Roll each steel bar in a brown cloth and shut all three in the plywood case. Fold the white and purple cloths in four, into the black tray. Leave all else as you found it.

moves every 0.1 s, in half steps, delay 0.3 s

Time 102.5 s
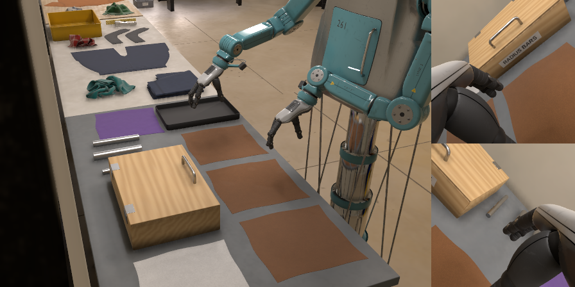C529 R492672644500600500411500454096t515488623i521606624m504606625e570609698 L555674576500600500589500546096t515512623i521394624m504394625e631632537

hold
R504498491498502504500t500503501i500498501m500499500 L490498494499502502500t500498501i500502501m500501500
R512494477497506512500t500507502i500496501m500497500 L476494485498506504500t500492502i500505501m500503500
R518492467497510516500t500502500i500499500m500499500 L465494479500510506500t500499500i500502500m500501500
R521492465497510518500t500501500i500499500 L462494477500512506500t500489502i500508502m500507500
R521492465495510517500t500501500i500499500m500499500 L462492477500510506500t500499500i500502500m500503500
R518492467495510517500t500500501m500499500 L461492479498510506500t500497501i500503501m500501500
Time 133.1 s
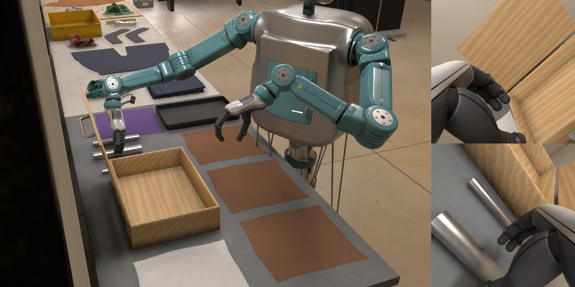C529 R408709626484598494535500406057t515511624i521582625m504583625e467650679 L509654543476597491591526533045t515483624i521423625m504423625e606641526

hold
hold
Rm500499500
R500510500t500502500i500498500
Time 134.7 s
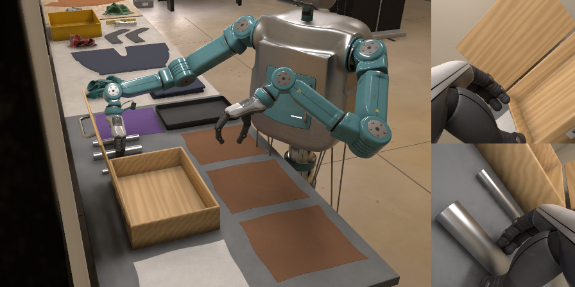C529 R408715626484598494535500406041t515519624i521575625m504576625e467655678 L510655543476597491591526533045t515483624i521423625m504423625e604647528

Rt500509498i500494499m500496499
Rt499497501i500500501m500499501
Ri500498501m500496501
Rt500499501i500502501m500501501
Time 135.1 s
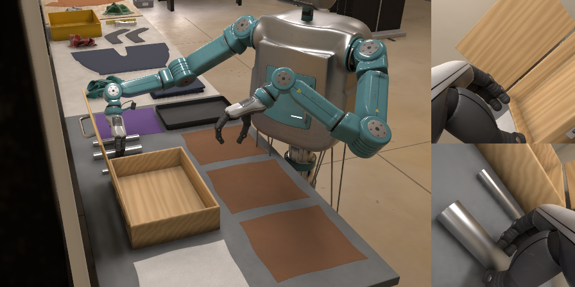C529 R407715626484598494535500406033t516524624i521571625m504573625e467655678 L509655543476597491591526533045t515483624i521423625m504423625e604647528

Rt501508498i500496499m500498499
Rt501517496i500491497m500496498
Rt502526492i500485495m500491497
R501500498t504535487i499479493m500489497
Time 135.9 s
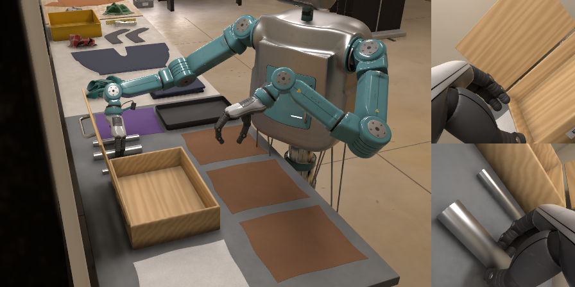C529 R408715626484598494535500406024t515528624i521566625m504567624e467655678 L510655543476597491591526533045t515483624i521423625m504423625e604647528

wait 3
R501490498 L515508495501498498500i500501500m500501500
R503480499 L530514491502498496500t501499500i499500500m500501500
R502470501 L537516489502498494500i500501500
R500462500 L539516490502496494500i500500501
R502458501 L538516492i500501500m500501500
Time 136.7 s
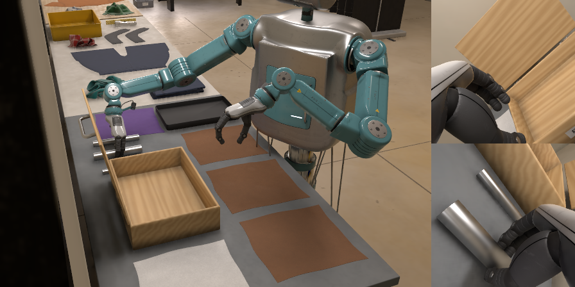C529 R408715626484599494535500406024t515528624i521566625m504567625e467655678 L510656543476597491591525533045t515483624i521423625m504423625e605647528

R504460500500500500500 L537516489502498496500t500499500i500502500
R506464502 L537516489502498494500m500501500
R506466502500502500500 L536518491504496495500
R511464500500508500500 L536518491504496495500t500496500i500503500m500502500
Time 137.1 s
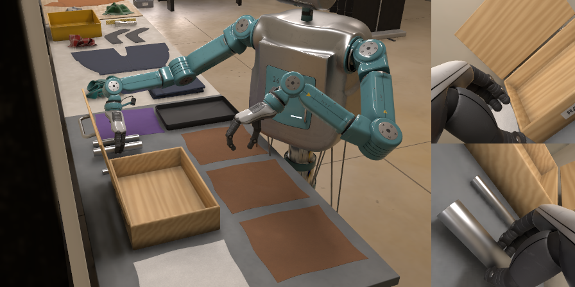C529 R408708626484598494535500406024t516528624i521567625m504567625e467654682 L519660540480598492591522536043t515482624i521424626m504424625e614648527

R516460498500514500500 L539516490502498494500t499500500i500501500m500501500
R528458496500516500500 L539516490502498494500t500496500i500503500m500502500
R537456494498518499500 L536516491502498494500t500499500i500501500m500501500
R547456492498518499500 L536516491502498496500t500499500i500499500
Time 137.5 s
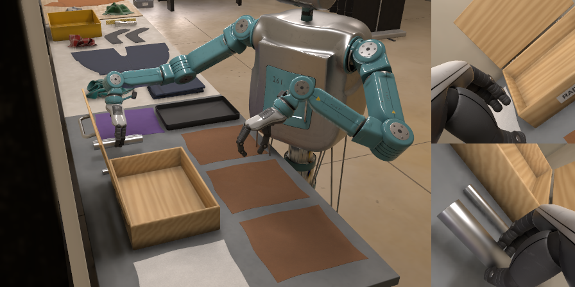C529 R410702627483598495531501405024t516528624i521567625m504567625e468655687 L527664538484598494591518538039t515480625i521427625m504426625e622648527

R552456489500518500500 L537516489502496496500i500499500m500501500
R555458488500518500500 L539518490502496494500
R557462487498518499500 L539518490502498494500i500501500
R558470485498516499500 L536516491502498494500
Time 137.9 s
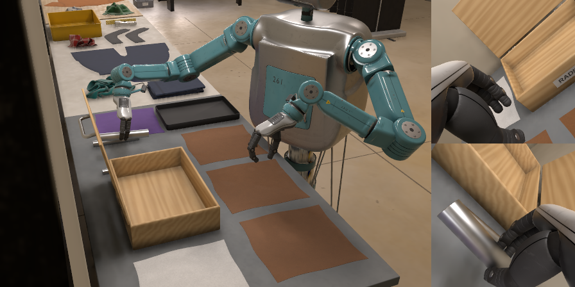C529 R418694625483599497518500402024t516529624i521567625m504567625e472657696 L535667536487599495591514540037t515478625i521427625m504427625e630648527

R558474485500518500500 L536516491502498494500t500499500
R556480485500520500500 L536516491502498496500i500501500m500501500
R555484484498520499500 L537516489502496496500m500500501
R556488480498520499500 L537516489502496494500i500501500m500501500
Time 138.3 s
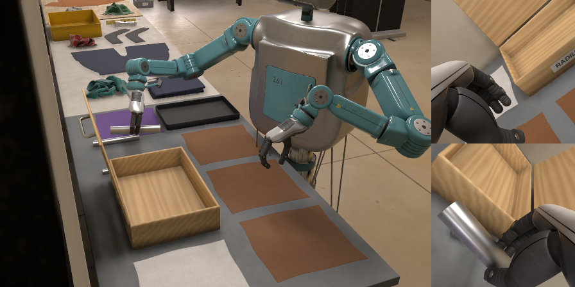C529 R430688623482598499505500400024t516529624i521567625m504567625e476658702 L543671534491600496590510542036t515479625i521428625m504428625e638646528

R559488479500522500500 L537516489502498494500
R562490476500522500500e517526485 L537518489502498494500t500499500i500501500m500502500
R563490474500522500500t503532487i499478492m500489496 L536518491502498496500m500501500
R565490473501522498500 L536516491502496496500t500495499i500503499m500501499
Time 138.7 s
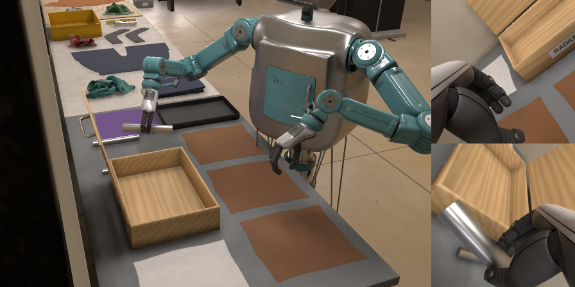C529 R440686620482598501492500400024t516529624i521567625m504567625e478660704 L550674533494600497590507544035t515478625i521429625m504428626e645644529

R566490471501522498500 L537516489502496494500t500499500i500501500m500501500
R569492470500520500500 L537516489502498494500t500496500i500502500m500502500
R564494471500520500500 L534516491502498496500t500501500i500500501m500501500
R541492480498512499500 L523510497
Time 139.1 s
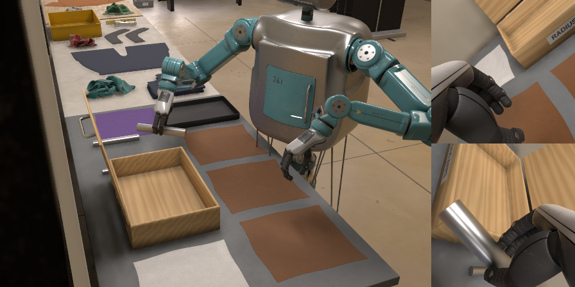C529 R453685615483598505475501403024t516528624i521567625m504567625e482665700 L557678531497600499589503546032t515476624i521430625m504430625e652640531

R516494494
R502494501500500500500 L500500500501500498500
hold
hold
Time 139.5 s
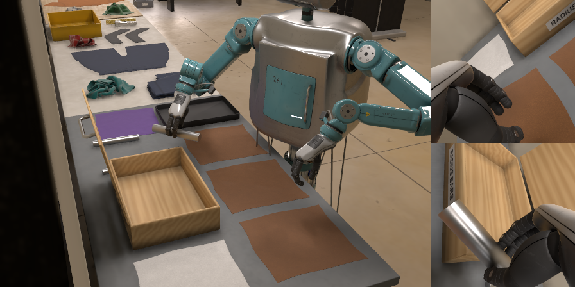C529 R465684609484598507463500407024t516528624i520567625m504567625e484671692 L564681529500600500588500547029t515475624i521431626m504431625e659635533

B497500497
B489498487
R501494503 B477494473
B464492460
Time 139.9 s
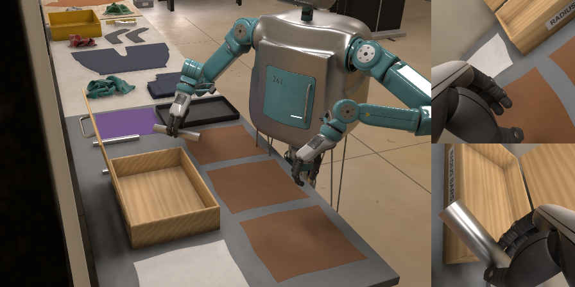C529 R465685609484598507462500407024t516528624i520567625m504567625e484671692 L564681529501600500588499547030t515476624i521431626m504431625e658635532

B454490450
B447489442
B442488437
B440488434
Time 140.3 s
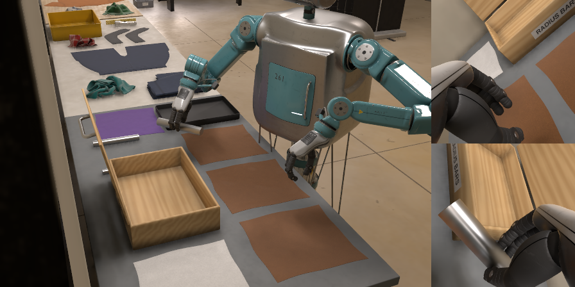C529 R468685627485599508456501410024t516528624i520567625m504567625e493671708 L560681539501600501592499540030t515476624i521431626m504431625e654635535

L504498502 B441488434
B444489437
B450490444
B458491453
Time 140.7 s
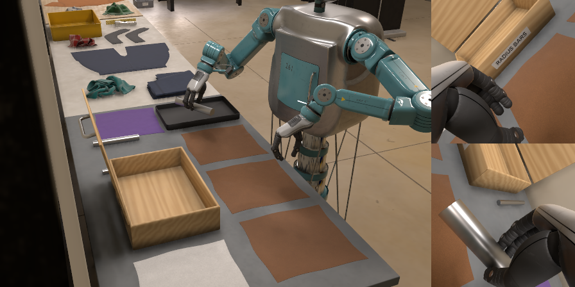C529 R481685672487599511439500421024t516528624i520567625m504567625e522671746 L555681568501600500598499522030t515476624i521431626m504431625e646635545

B468493464
Rt501532487 B480496477
B492498491
hold
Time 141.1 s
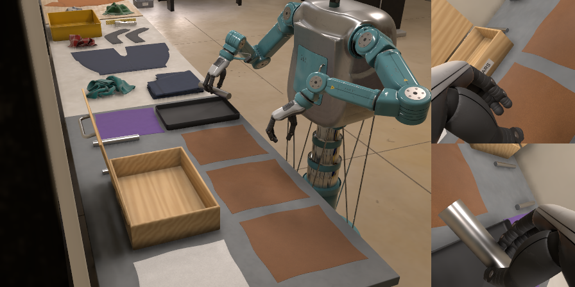C529 R501684709488599513426500433024t516528624i520567625m504567625e554671775 L555681594501600500600499504030t515476624i521431626m504431625e641635556

hold
hold
hold
hold
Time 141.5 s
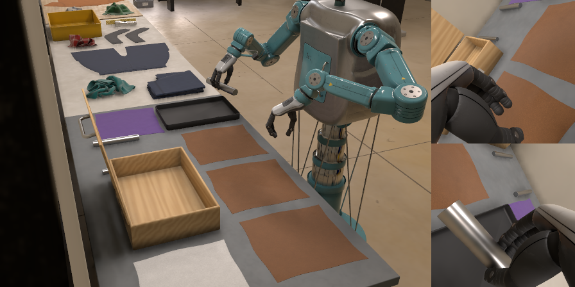C529 R506685717489598513423500436024t515528624i520567625m504567625e562671781 L555681599501600500600499500030t515476624i521431626m504431625e640635558

hold
R500496463500506500500
R501500426500510500500
R501502409500512500500
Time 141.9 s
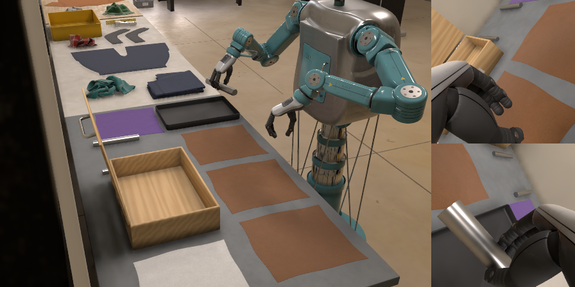C529 R506685717489598513423500436024t515528624i520567625m504567625e562671781 L555681599501600500600499500030t515476624i521431626m504431625e640635558

R500504411500514500500
R502506418499514502500
R503506421499512502500
R501508425500512500500
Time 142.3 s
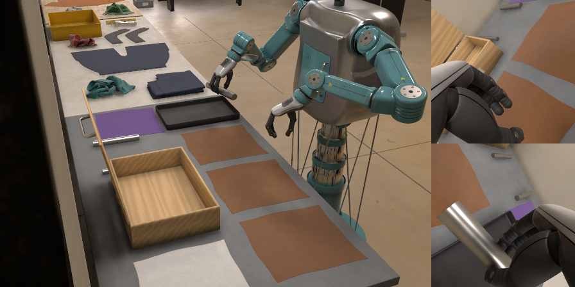C529 R506686705490598514420501441024t515528624i520566625m504567625e557674769 L555681599501600500600499500030t515476624i521431626m504431625e640635558

R501510426498512499500
R501512431497512501500
R504514434499512502500e493496445
R505514437499512502500e487490453
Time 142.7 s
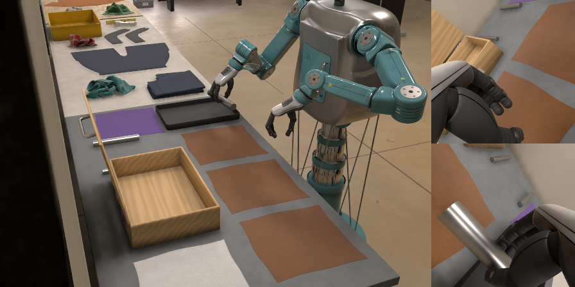C529 R506689686492598516413501450024t515528624i520566625m504567625e553677748 L555681599501600500600499500030t515476624i521431626m504431625e640635558

R503514441499512502500e492490453
R505518441500510500500e499496450
R505522441498506499500e506498450
R505526441498504499500e509496454
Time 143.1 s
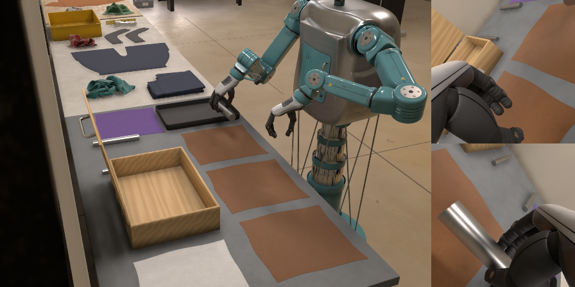C529 R506693674493598516410500457024t515528624i520566625m504567625e552676739 L555681599501600500600499500030t515476624i521431626m504431625e640635558

R504530443499504502500e510494454
R507532447499504502500e511496459
R507532453500504500500e508496464
R504528465500504500500e499492476
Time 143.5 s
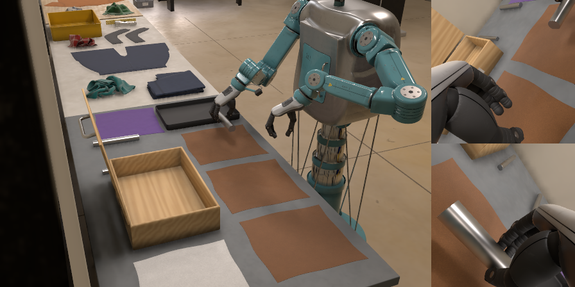C529 R507700660494598516407501463024t515528624i520566625m504567625e554675726 L555681599501600500600499500030t515476624i521431626m504431625e640635558

R503522477497504501500e491490490
R502516490e494494500
R501514498500502500500e499498502
R500512500
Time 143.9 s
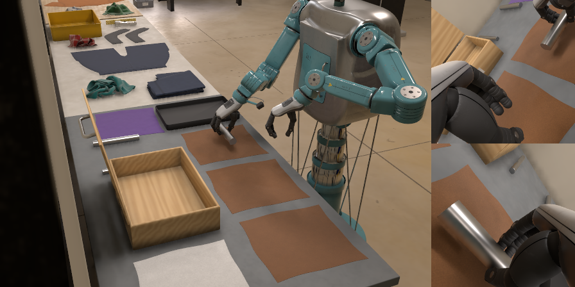C529 R508707652494598517406501466024t515528624i520566625m504567625e555674721 L555681599501600500600499500030t515476624i521431626m504431625e640635558

R503510499
R503506499
R502504501
R500502500
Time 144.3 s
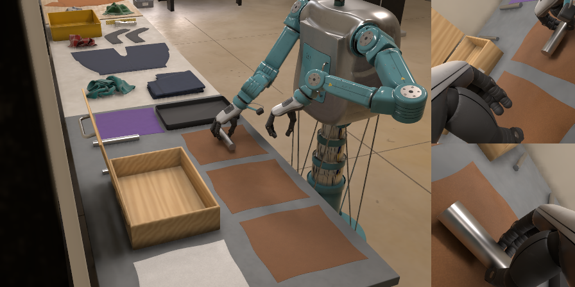C529 R508712650494598517405500467024t515528624i520566625m504567625e554674721 L555681599501600500600499500030t515476624i521431626m504431625e640635558

R500502500
Rt504532487m501489495
hold
hold
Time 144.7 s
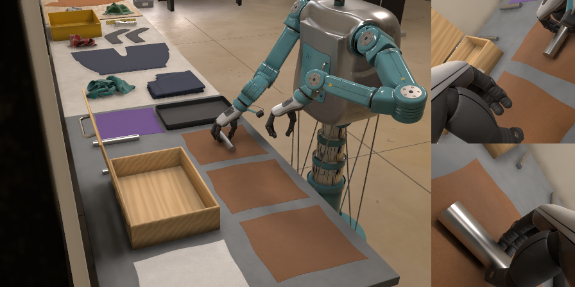C529 R508714651494598517406500467024t515528624i520566625m504567625e555674721 L555681599501600500600499500030t515476624i521431626m504431625e640635558

hold
hold
hold
R498494499
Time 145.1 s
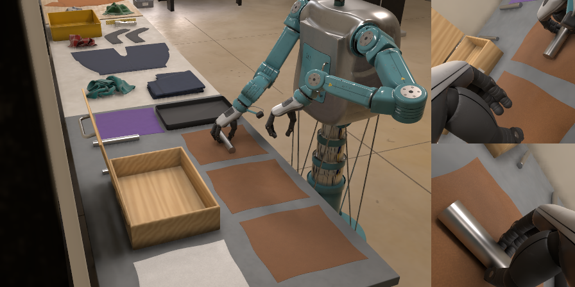C529 R508714650494598517406500467024t515528624i520566625m504567624e555674721 L555681599501600500600499500030t515476624i521431626m504431625e640635558

hold
hold
hold
hold
hold
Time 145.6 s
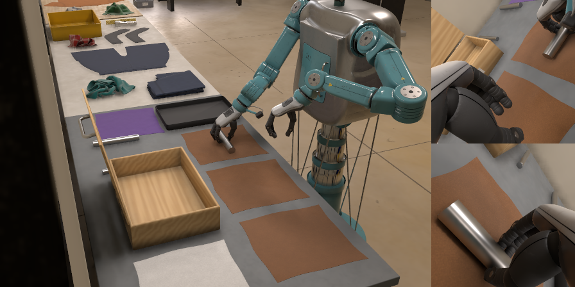C529 R508714650494598517406500467024t516528624i520566625m504567624e555674721 L555681599501600500600499500030t515476624i521431626m504431625e640635558

R502498501t501517495i500488497m500494498
Rt499500500i500499500m500499500
Rt500499500i500501500m500501500
Rt500499500i500501500m500502500
Rt500499500i500502500m500502500
R500502500t500499500i500503500m500503500
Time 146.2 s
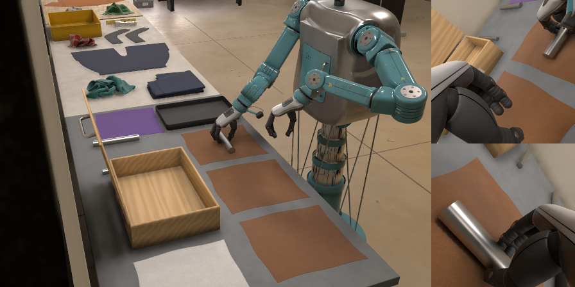C529 R508714650494598516406500467026t515526625i521568626m504568625e555674721 L555681599501600500600499500030t515476624i521431626m504431625e640635558

Rt500498500i500503500
Rt500498499i500501499m500500499
Rt500497499m500499500
Rt500498500i500501500m500500501
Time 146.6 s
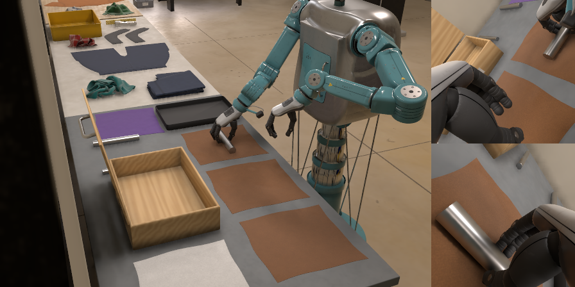C529 R508714650494598516406500467032t515524625i521571625m504571625e555674721 L555681599501600500600499500030t515476624i521431626m504431625e640635558

Rt500494501i500506501m500506501
Rt500495500m500507500
Rt500496500i500505500
hold
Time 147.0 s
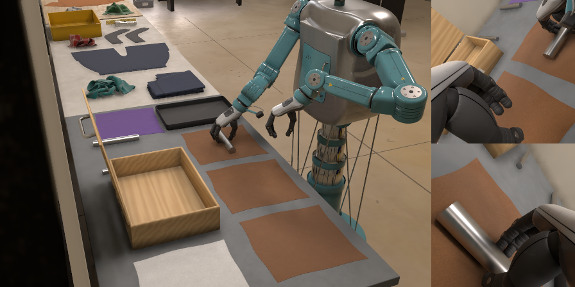C529 R508714650494598516406500467035t515521624i521571625m504571625e555674721 L555681599501600500600499500030t515476624i521431626m504431625e640635558

hold
hold
R500494500
R500486500
R500474500 L498502504
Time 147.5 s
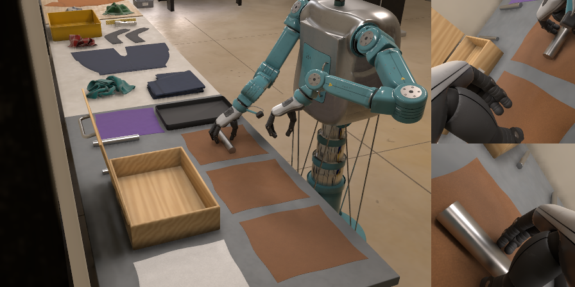C529 R508714650494598517406500467046t515516624i521577625m504577625e555674721 L555681599501600500600499500030t515476624i521431626m504431625e640635558

R500466500 L496504509500496500500
R500464500 L491508520500494500500
R500468500 L485514531500494500500
R500478504498496499500t500501500i500498500m500499500 L481520540500494500500
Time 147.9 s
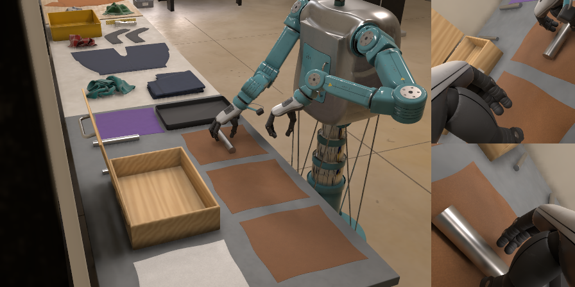C529 R508710650494598516406500467046t515516624i521578625m504577625e554674721 L555681600501600500600499500030t515476624i521431626m504431625e640635558

R505490515494492498500 L477526549500494500500
R511498531493490497500t500502500i500499500m500501500 L475528555
R518498545492488494500t500507499i500497500m500499500 L473530558500496500500
R522498557492488494500t500502500i500498500 L473534560499494502500
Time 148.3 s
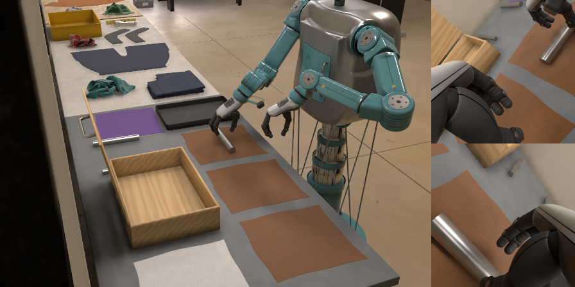C529 R508704651494599515406500465045t515517624i521577625m504577625e553673721 L552685607501600500600499505030t515476624i521431626m504431625e633643561

R525500565491488496500t500504500i500497500e509518582 L473536560499494502500
R529500566493488497500t501511498i500492498m500496499e512514585 L474536556500494500500
R529500566493488495500t500501500i500498500m500496500e515510582 L476536551500494500500
R525500558492488494500t500499501i500499501m500496501e516506576 L480536543500494500500
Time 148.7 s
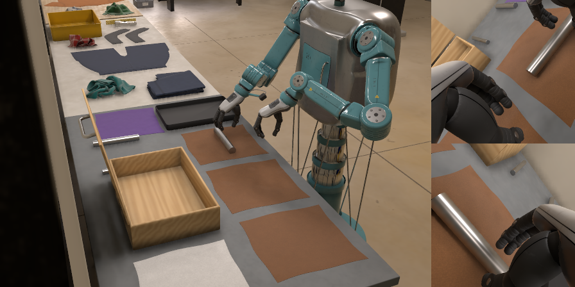C529 R513704663496600507410500456039t515521624i521574625m504576625e555678738 L545692621500600500600500509030t515476624i521431626m504431625e620659571

R524500547492488494500t500498501i500501501m500501501e515502567 L485536535499496502500
R519504536495492496500t500507499i500495499m500499500e515498552 L489534526499496502500
R515508526498496499500t499500500i500499500m500498500e513500536 L493532517
R514516519t500501500i500499500m500499500 L495532513
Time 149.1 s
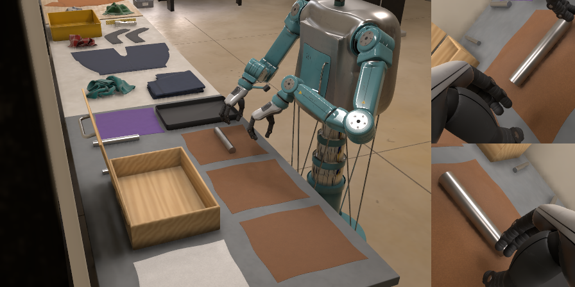C529 R518704674499600502414500449033t515524624i521571625m504572625e557679751 L541699629500600500599500513030t515476624i521431626m504431625e614665578

R511524515t500496500i500502500m500498500 L495534511
R510530513t500498500 L498534510
R509534510 L500534506
R507528505 L499526502
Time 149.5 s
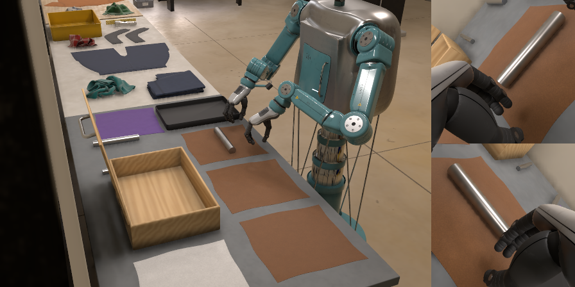C529 R522706679499600500415499447029t515526624i521569625m504571625e560680759 L539706633500600500599500514030t515476624i521431626m504431625e613669583

hold
R500502500 L500504500
hold
L500500500
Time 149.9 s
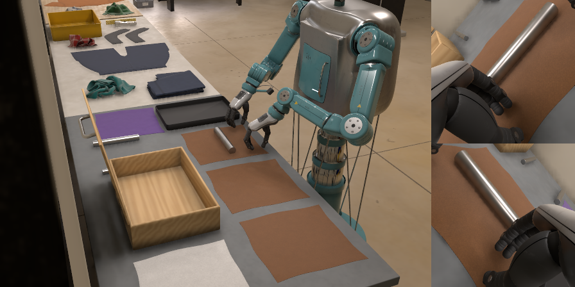C529 R523712681500600500415500447031t515524624i521570625m504570625e564680763 L539712634500600500599500514030t515476624i521431626m504431625e614671585

hold
R500504500 L500502500
R500508500 L500508500
R500510500 L500510500
R500510500497500501500 L500510500499500502500
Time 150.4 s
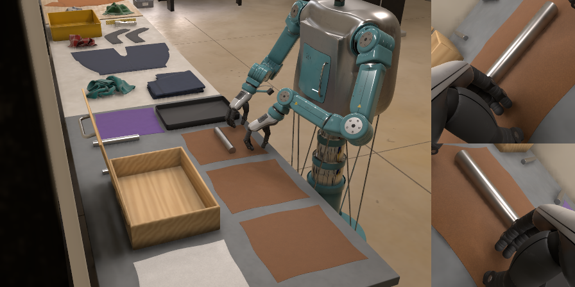C529 R523712681500600500415500447031t515524624i521570625m504570625e564680763 L539713634500600500599500514030t515476624i521431626m504431625e615671585

R500510500 L500510500
R499510502499500502500 L500510500499500502500
hold
R500504500
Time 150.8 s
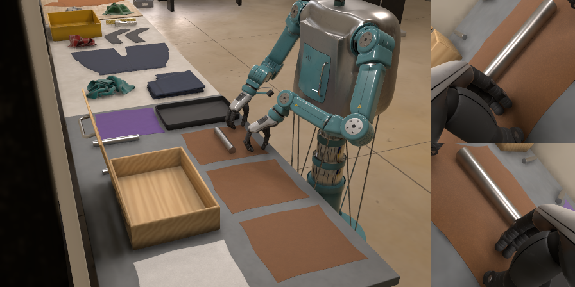C529 R523714681499600499415499447031t515524624i521570625m504570625e565681763 L539715634499600500599501514030t515476624i521431626m504431625e615671585

R500504500 Li500499499
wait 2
R498502499
R496502498t501506500i500498500m500498500 L498504499t501491498i500505499m500503499
R496502498t500501500i500500501 L496504498t502479494i500513497m500507498
R496502498t500504500i500497500m500495500 L494504500t503468489i499520494m500510497
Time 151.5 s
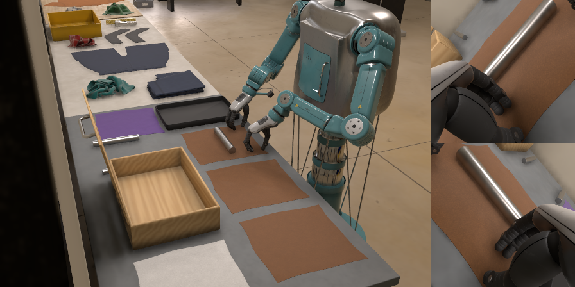C529 R523715681499600499415498447031t515524624i521570625m504570625e565681764 L539715634498600500599502514030t515476624i521431625m504431625e616672586

R497502497t500503500i500496500 Lt503473489i499518494m500510497
R497502497i500495500m500495500 L496500500t502483493i500513496m500509498
R496502498t500503500i500496500 L496498498m500506499
R496502498t500503500i500496500m500496500 L496498498t499515507i500495503m500497504
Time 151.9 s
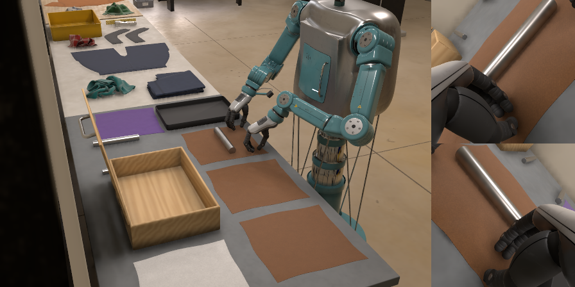C529 R523715681499600499415498447027t515527624i521569625m504567625e565681763 L538715634499600499599501514002t517457619i521443622m504437623e615672586

R494502498i500496500 L496500500t499512506i499495502
Rt500503500i500495500m500496500 L494500500t499505503i499500501m500498502
R497502497t500503500 Lt499505502i500500501m500500501
R497502497t500503500i500496500m500496500 L496502498t500496499i500501500m500501500
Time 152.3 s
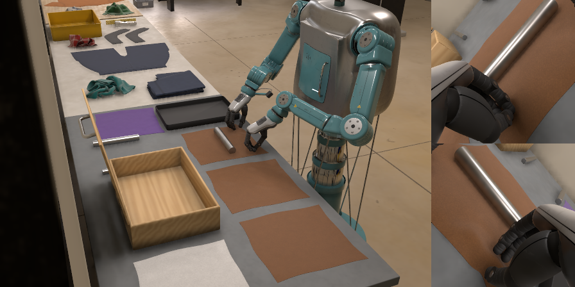C529 R522715680499600499415498447018t515530624i521563625m504562625e564681763 L538715634499600499599502514000t516453619i522444623m504445622e615672586

R497502497t500503500 L496502498t502486495i500507497m500504498
R494502498t500503500i500495500m500496500 L494502498t503476490i499513494m500507497
R494502498t500504500i500495500m500495500 Lt504474486i499516492m500509496
Ri500494500m500495500 L496500500t504477487i499516492e495494496
